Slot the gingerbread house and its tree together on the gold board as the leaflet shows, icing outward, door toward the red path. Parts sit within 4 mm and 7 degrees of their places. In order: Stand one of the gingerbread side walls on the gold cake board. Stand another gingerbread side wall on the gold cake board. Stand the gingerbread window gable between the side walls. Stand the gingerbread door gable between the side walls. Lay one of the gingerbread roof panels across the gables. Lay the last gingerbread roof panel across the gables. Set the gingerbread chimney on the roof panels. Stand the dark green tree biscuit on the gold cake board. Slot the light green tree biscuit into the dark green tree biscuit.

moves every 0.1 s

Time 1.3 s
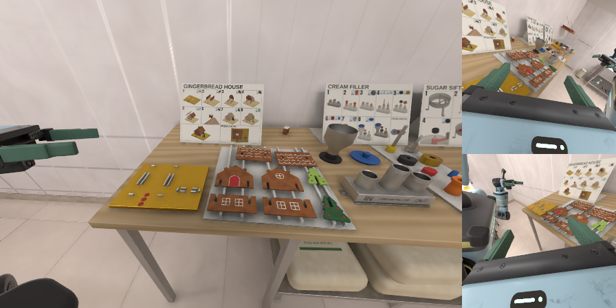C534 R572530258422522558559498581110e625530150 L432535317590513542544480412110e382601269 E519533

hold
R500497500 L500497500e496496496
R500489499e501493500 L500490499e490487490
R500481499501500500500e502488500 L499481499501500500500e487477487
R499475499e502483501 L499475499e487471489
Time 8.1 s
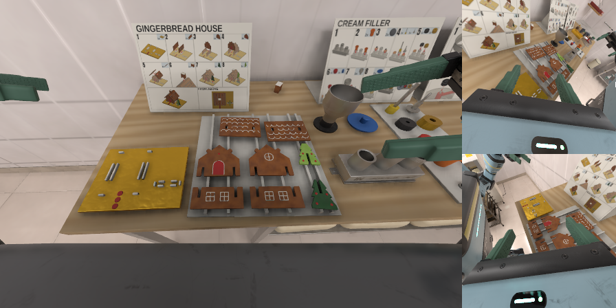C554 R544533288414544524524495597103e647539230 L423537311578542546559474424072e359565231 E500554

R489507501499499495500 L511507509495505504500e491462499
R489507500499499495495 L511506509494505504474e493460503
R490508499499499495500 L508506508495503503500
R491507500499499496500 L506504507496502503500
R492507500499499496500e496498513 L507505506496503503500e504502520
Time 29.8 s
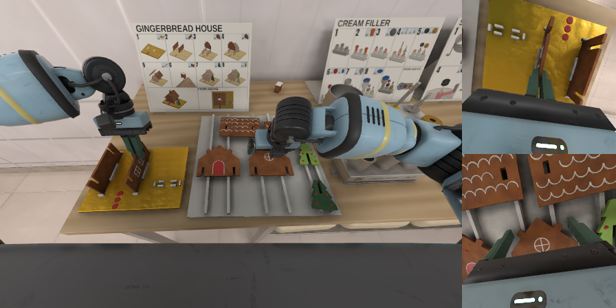C554 R532606328499594534600500502109e606557289 L433595316502594466400500495005e379537279 E500554

L500504500
hold
R500500500500500500460
R500500500500500500460
R500500500500500500460
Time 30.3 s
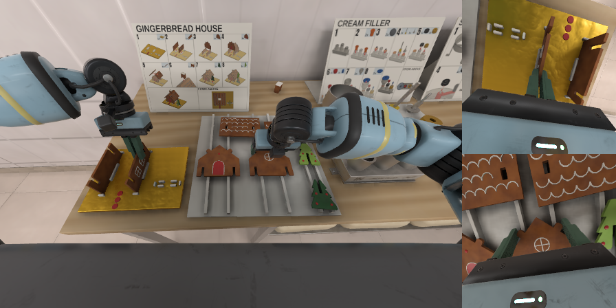C554 R532606328499594534600500502086e606557289 L433595316502594466400500495005e379537279 E500554

R500500500500500500460
R499500500500500500490
R499500501500500500490
R500500501500500500490
hold
hold
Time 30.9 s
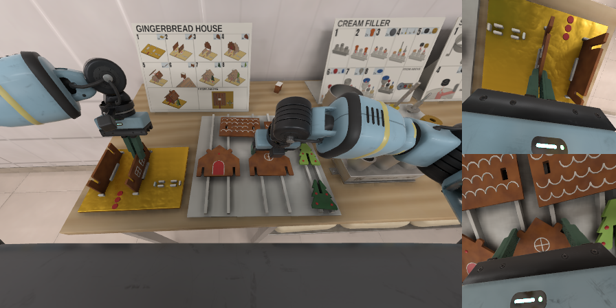C554 R532606328499594534600500502085e606557289 L433595316502594466400500495005e379537279 E500554

hold
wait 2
Re501492501
R499500500e501480503
Re501472504
Re500469504
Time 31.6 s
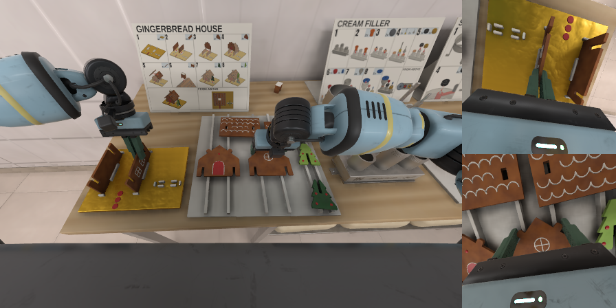C554 R532606328499594534600500502085e606550290 L433595316502594466400500495005e379537279 E500554

Re497469504
Re496469503
Re495469502
Re495470501
Re492469501
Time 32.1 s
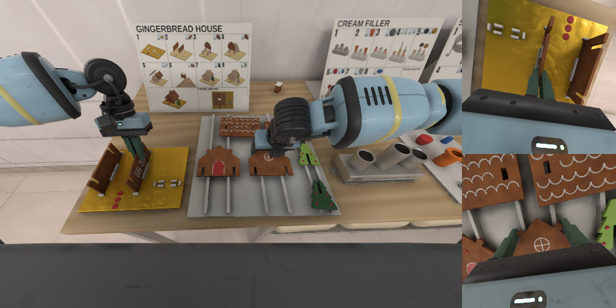C554 R532606328499594534600500502085e604534292 L433595316502594466400500495005e379537279 E500554

Re491470501
Re492480500
hold
R500500500
hold
hold
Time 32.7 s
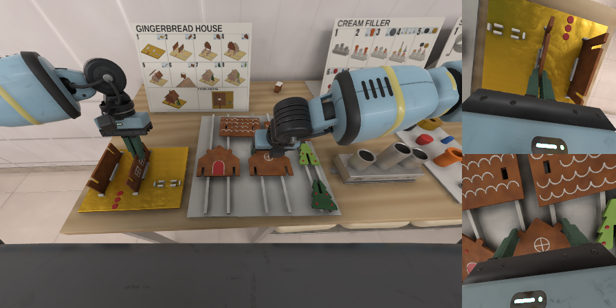C554 R532606328499594534600500501085e601525292 L433595316502594466400500495005e379537279 E500554

L500501500500500500523
hold
hold
hold
R500497500 L500497501
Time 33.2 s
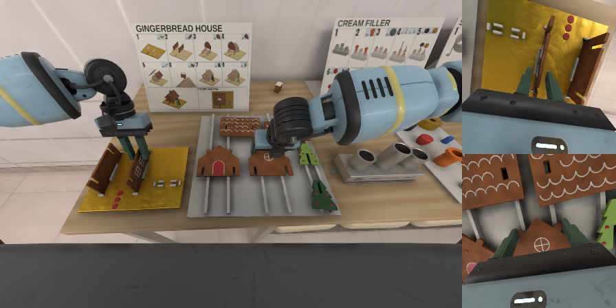C554 R532606328499594534600500501085e601525292 L433595316502594466400500495028e379537279 E500554

R500492500 L500491503
R500485500 L500482506499500499500
R500476499 L502475510498499498500
R497471499500498502500 L507473511496498495500
R491469499500494505500e507486492 L515475509492496490500
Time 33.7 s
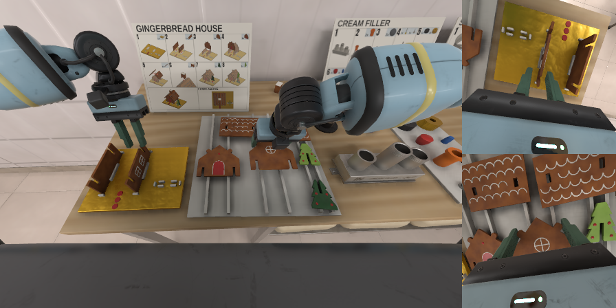C554 R531595328497594534600502504085e603521290 L435584320508592462400506493028e382534281 E500554

R482473498499489509500e510491492 L524478508486494484500
R471477497499483515500e511503494 L531477508481492479500
R463480496499479520500e512512496 L536475510479491476505
R458480495498476523500e511517498 L537473511478490474500
R456480493498474524500e509524501 L537473511478490474504
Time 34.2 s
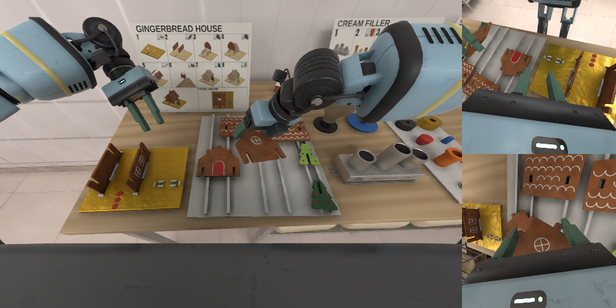C554 R513583326456587523587533537085e608522287 L453570325549561438413539470036e392539289 E500554

R456480492499474525500e504529504 L537474510478490475500
R457477492499474525500 L537475507481491477500
R458478492499474525500 L535482500484493482500
R459477492499474525500 L528489496489495488500
R460478491499474524500 L518496494494497493500e499506499
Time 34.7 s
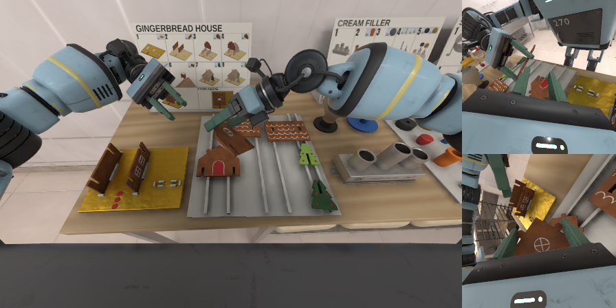C554 R490571321419558491538564567085e605541291 L470561326571523434434552447036e399548293 E500554

R462479490499475523500 L510500495
R468481491499479520500
R477486494499484516500
R486491496499490510500 L500500499
R493496498499495504500
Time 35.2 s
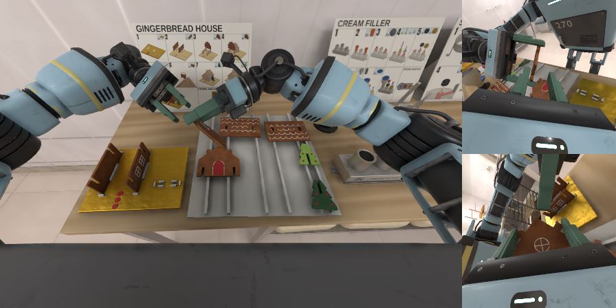C554 R478563318413534465498570572085e590557296 L472561325572521434435553446036e398549292 E500554

R498498499500499501500
hold
hold
R500501500
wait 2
L505500498
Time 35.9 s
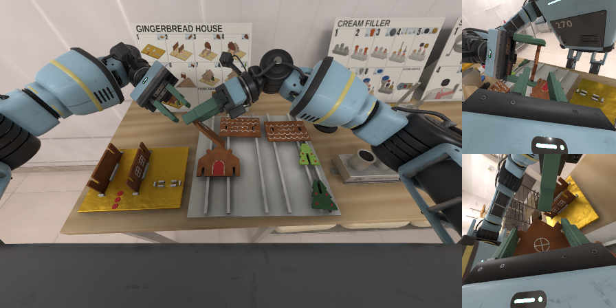C554 R477563318413533464497570572085e589558297 L472561325572521434435553446036e398549293 E500554

L511499495500500499495
L517500490
L520502486500500499490
L517503487
L510503491
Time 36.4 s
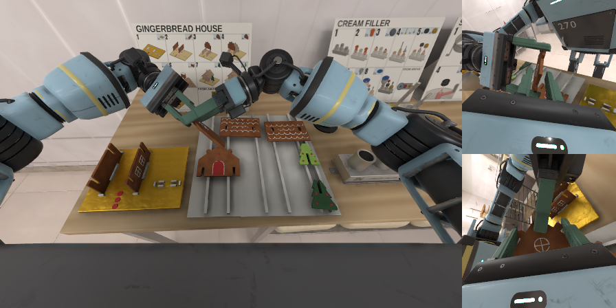C554 R477563318413533464497570572085e589558297 L479561321572521434435554446026e398550292 E500554

L504502496
L502501499500500500474
L501500500
hold
hold
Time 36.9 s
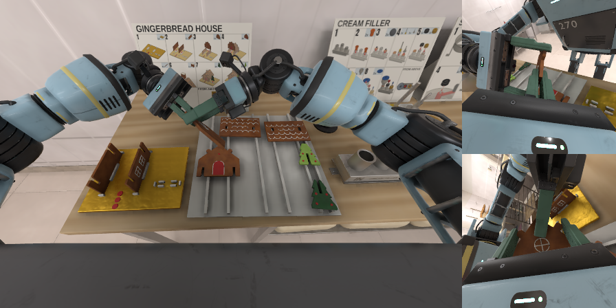C554 R477563318413533464497570572085e589558297 L481562319572521434435554446005e398551292 E500554

R500500500500500500521
hold
hold
hold
hold
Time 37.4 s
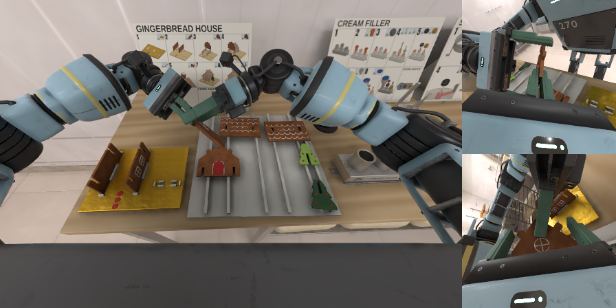C554 R477563318413533464497570572106e589558297 L481562319572521434435554446005e398551292 E500554

R506498503
R513495506
R519495508500502498500 L498499500500499500500
R520497509500504495500 L493497499500498502500
R514506508501510490500 L478493496500494507500
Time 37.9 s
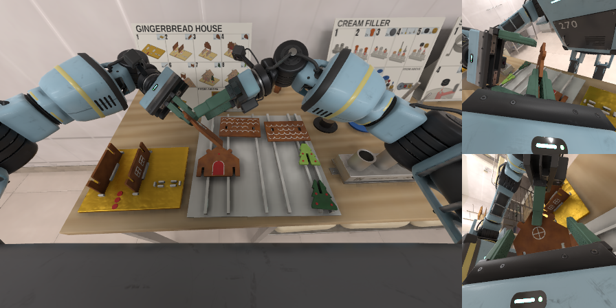C554 R485562322413537469504570572106e594555295 L479561319573522436435552444005e396550291 E500554

R506516506501517485500 L461489493499489512500e459480473
R501523505501522480500 L444485492498483517500e448473460
R501526505501524477500 L434483492498479522500e448471452
R502527505501525476500 L434487494498477524500e456474451
R504526505501526476500 L440492496498476525500
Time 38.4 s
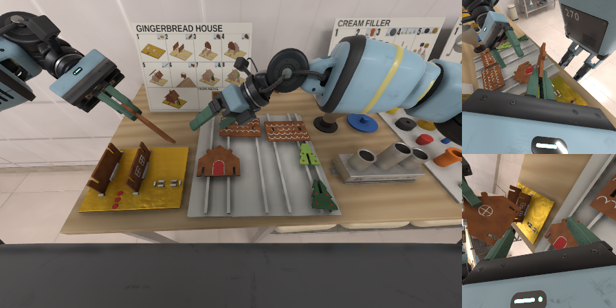C554 R487575325429570504558556560106e599536295 L448554315579549463445527421005e372538270 E500554

R505526505502526476500 L447497500498476525500
R505527504501526476503 L453502503498477525500
R506526504501526476500 L459506506497476525500
R507524504502526476500 L466510509497476525500
R507522503502525478500e448477501 L474515511498477525500
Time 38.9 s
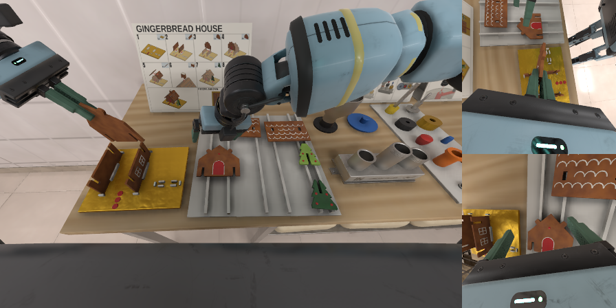C554 R490588327474592530595520524109e579514296 L426557318558581491479505402005e363532255 E500554

R506520502501523480500 L481518512498478524500
R504515501501517485500 L488517512499481519500e503491503
R502509500501510490500 L494514510499486514500
R502504499500505495500 L498508506500492509500
L500504502500497504500
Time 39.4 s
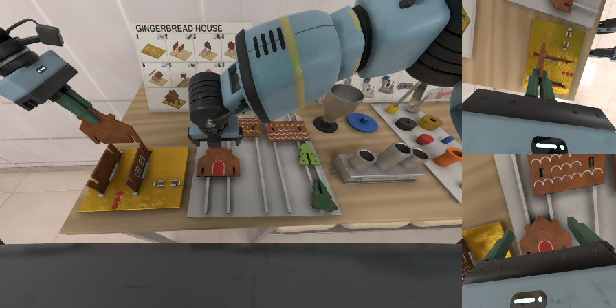C554 R492594327500594534600500502109e561510296 L421564323535594502504501400005e364528256 E500554

R500500500
hold
hold
hold
R501509501 L500502500
R501517503 L500505500500499499500
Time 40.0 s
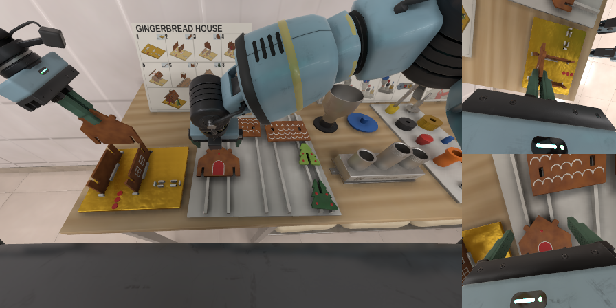C554 R492596327500594534600500502109e561511297 L421565323535594502504500400005e364528256 E500554

R501522503 L500510499
R500521501500501501500 L500514499
R500518500 L500518499
R500513500500500500500 L500519500
R500507501 L500519500
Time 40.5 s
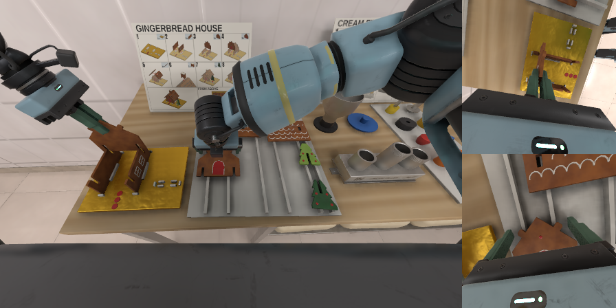C554 R492605328499594534600500501109e560517299 L421573322536593502505500400005e363531255 E500554

R500503500500500500460 L500518500
R500501500500500500460 L501516500
R500500500500500500460 L501515500
R500500500500500500460 L500515500
R500500500500500500490 L499514500
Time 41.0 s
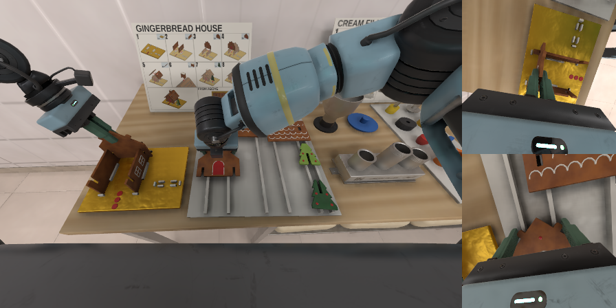C554 R492606328499594534600500501085e560517299 L421581322536593502505500400005e363534255 E500554

R500500500500500500490 L500509500
R500500500500500500490 L500505500
hold
hold
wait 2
L500501500500500499523
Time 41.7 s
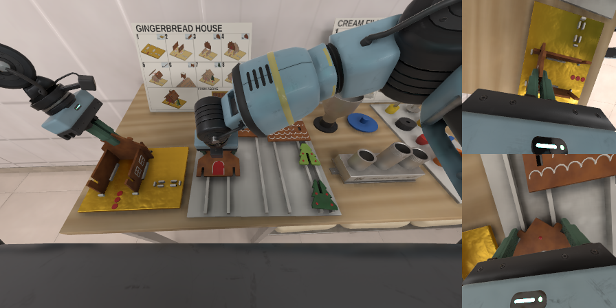C554 R492606328499594534600500501085e560517299 L421584323536593502505501400005e362535255 E500554

hold
hold
hold
R501497500 L499496500
R500492500 L496490500
